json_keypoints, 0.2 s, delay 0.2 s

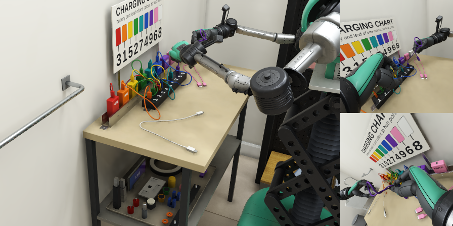R 531 -80 177, -14 98 -17, 99 13 -5, 0, tips 17 40 125, 20 51 126, 6 45 63, -10 42 56, -22 41 51. L 501 102 175, 7 -60 -80, -77 48 -42, 14, tips 15 -26 124, 15 -68 125, 7 -43 74, -10 -40 66, -22 -39 59. Base. Camera 28 1398 744, 33 -80 -50, -92 -40 4
{"right": {"points": [548.1, -196.5, 197.9, 521.5, -80.8, 177.6, 541.3, -78.2, 176.6], "thumb": [16.7, 40.1, 125.3], "index": [19.5, 51.3, 125.8], "middle": [6.2, 45.1, 62.5], "ring": [-10.1, 42.5, 56.0], "little": [-21.7, 41.4, 50.8]}, "left": {"points": [492.7, 173.6, 271.0, 487.4, 110.2, 167.9, 513.7, 93.9, 182.2], "thumb": [14.7, -26.3, 124.3], "index": [15.4, -67.6, 125.4], "middle": [6.6, -43.2, 74.0], "ring": [-9.7, -40.2, 66.0], "little": [-21.6, -39.0, 59.3]}, "base": [0.0, 0.0, 0.000]}

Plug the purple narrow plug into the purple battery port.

{"right": {"points": [550.1, -193.2, 196.5, 521.6, -78.0, 176.2, 541.4, -75.0, 175.2], "thumb": [16.8, 56.2, 119.5], "index": [19.4, 37.0, 120.2], "middle": [6.2, 44.8, 63.2], "ring": [-10.6, 42.0, 56.4], "little": [-21.0, 40.6, 51.7]}, "left": {"points": [495.1, 169.6, 268.7, 488.6, 105.9, 165.9, 514.8, 90.4, 179.2], "thumb": [14.8, -26.7, 124.2], "index": [15.4, -66.6, 125.4], "middle": [6.5, -43.2, 73.1], "ring": [-9.8, -40.2, 65.9], "little": [-21.1, -39.8, 58.8]}}
